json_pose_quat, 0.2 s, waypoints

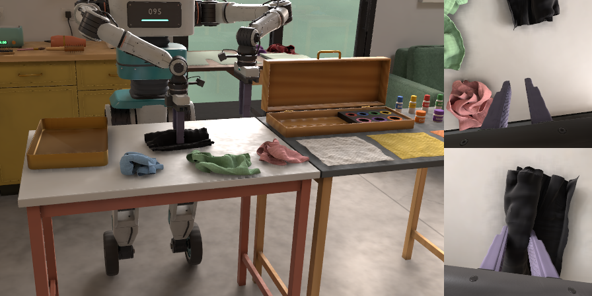R 422 36 17, 0 1 -100, 100 8 0, 33. L 494 254 123, 0 1 -100, -100 -1 0, 26. Base. Camera 2111 -300 618, -90 27 -35, 27 96 3
{"right": {"position": [0.422, 0.036, 0.017], "rotation": [0.001, -0.679, -0.734, -0.003], "gripper": 0.033}, "left": {"position": [0.494, 0.254, 0.123], "rotation": [0.001, -0.711, 0.703, 0.003], "gripper": 0.026}, "base": [0.000, 0.000, 0.000]}

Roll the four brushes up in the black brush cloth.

{"right": {"position": [0.422, 0.036, 0.025], "rotation": [0.001, -0.679, -0.734, -0.002], "gripper": 0.030}, "left": {"position": [0.494, 0.254, 0.122]}}
